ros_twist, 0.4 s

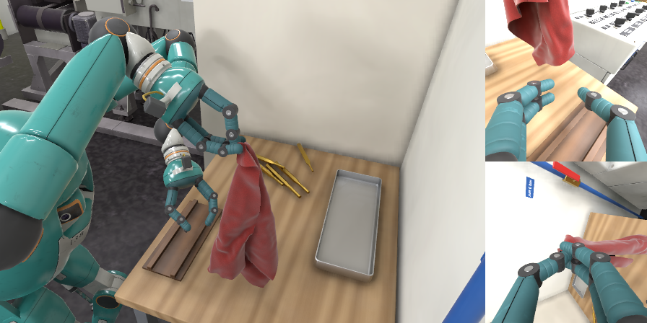R 561 -167 1271, 80 -26 -54, -58 -11 -80, 0, tips 0 2 142, 12 -1 146, -12 -4 143. L 466 -74 994, 40 -75 -52, -88 -47 0, 34, tips 0 26 146, 12 -25 147, -12 -25 147. Base. Camera 606 -624 1583, -6 80 -60, 100 8 1

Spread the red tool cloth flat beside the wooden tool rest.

right_twist: {linear: {x: 0.005, y: 0.001, z: 0.001}, angular: {x: 0.49, y: -0.19, z: -0.31}}
right_gripper: {position: 0.000}
right_thumb: {thumb_x: 0.000, thumb_y: 0.000, thumb_z: 0.000}
right_index: {index_x: 0.000, index_y: 0.000, index_z: 0.000}
right_middle: {middle_x: 0.000, middle_y: 0.000, middle_z: 0.000}
left_twist: {linear: {x: 0.000, y: 0.000, z: 0.000}, angular: {x: 0.00, y: 0.00, z: 0.00}}
left_gripper: {position: 0.034}
left_thumb: {thumb_x: 0.000, thumb_y: 0.000, thumb_z: 0.000}
left_index: {index_x: 0.000, index_y: 0.000, index_z: 0.000}
left_middle: {middle_x: 0.000, middle_y: 0.000, middle_z: 0.000}
cmd_vel: {linear: {x: 0.000, y: 0.000}, angular: {z: 0.000}}
